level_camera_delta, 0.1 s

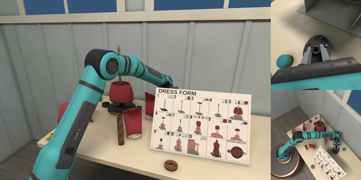R 276 543 964, 39 68 -62, -85 0 -53, 29. Base. Camera 582, -1 37 93, 100 2 0

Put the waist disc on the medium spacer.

R481450511502490501490 B500500500
